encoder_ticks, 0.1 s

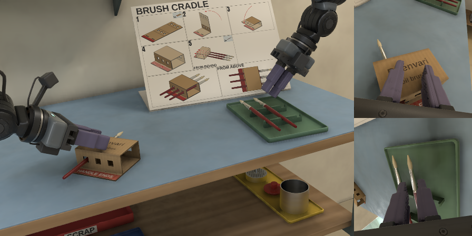R joints -3 62 -41 71 -32 24 -77, 311 -430 53, 29 56 -77, -36 -69 -63, 17. L joints 42 27 -98 57 -21 39 -159, 388 44 62, -12 -86 -49, -99 14 0, 30. Torso joints 663. Base. Camera -332 447 413, 71 -61 -37, -67 -74 -8
2010,2754,1578,2859,1685,2325,1169,17,2528,2353,929,2702,1805,2487,237,30,663,0,0,2048

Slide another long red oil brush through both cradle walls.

2030,2730,1566,2839,1680,2315,1159,17,2528,2353,928,2701,1804,2483,237,30,663,0,0,2048
